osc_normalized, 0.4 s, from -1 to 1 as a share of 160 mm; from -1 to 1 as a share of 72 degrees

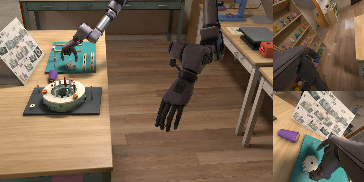R 229 -544 78, 0 0 -100, 42 -91 0, 46, tips 15 4 125, 24 88 126, 5 43 74, -11 40 66, -27 38 60. L 592 424 327, 0 0 -100, -100 0 0, 96, tips 15 12 123, 26 -105 124, 5 -106 125, -16 -106 122, -40 -102 103. Base. Camera 1295 816 947, -66 -51 -55, -62 78 3

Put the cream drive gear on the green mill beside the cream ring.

[-0.005, 0.000, -0.014, 0.000, 0.000, 0.000, 0.03, 0.000, 0.000, 0.000, 0.000, 0.000, 0.000, 0.000, 0.000, 0.000, 0.000, 0.000, 0.000, 0.000, 0.000, 0.000, 0.000, 0.000, 0.000, 0.000, 0.000, 0.000, -1.00, 0.000, 0.000, 0.000, 0.000, 0.000, 0.000, 0.000, 0.000, 0.000, 0.000, 0.000, 0.000, 0.000, 0.000, 0.000, 0.000, 0.000, 0.000]
